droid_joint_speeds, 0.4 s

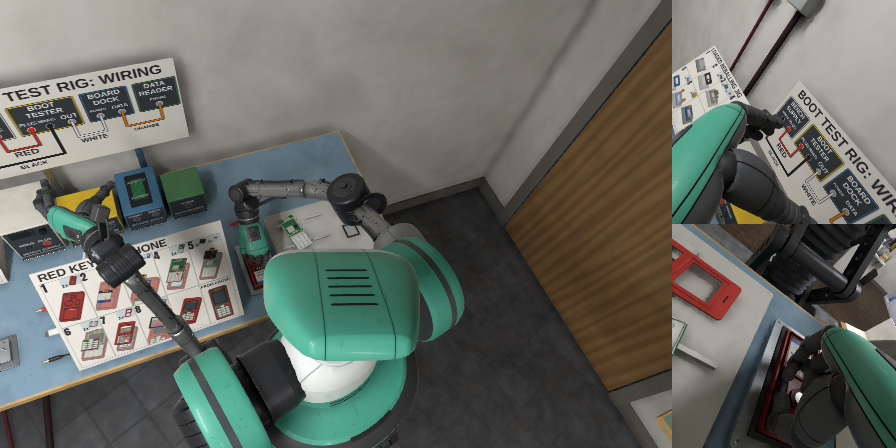R joints 73 13 -109 49 122 -88 -135, 418 -90 7, -6 2 -100, -96 26 7, 6, tips 18 32 106, 18 61 108, 6 45 63, -10 43 56, -22 42 51. L joints 26 -8 5 133 -11 -76 73, 541 239 460, 86 -44 -27, -47 -88 -4, 96, tips 15 12 123, 21 -106 124, 4 -106 125, -13 -107 122, -28 -104 102. Torso joints 341. Base. Camera -148 215 1326, 36 -36 -86, -56 -82 11

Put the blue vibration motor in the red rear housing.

[0.00, 0.00, 0.00, 0.00, 0.00, 0.00, 0.00, 0.91, 0.000, -0.004, 0.001, 0.000, 0.007, 0.001, 0.000, 0.000, 0.000, 0.000, 0.000, 0.000, 0.000, 0.000, 0.000, 0.00, 0.00, 0.00, 0.00, 0.00, 0.00, 0.00, 0.00, 0.000, 0.000, 0.000, 0.000, 0.000, 0.000, 0.000, 0.000, 0.000, 0.000, 0.000, 0.000, 0.000, 0.000, 0.000, 0.000, 0.000, 0.000, 0.000]
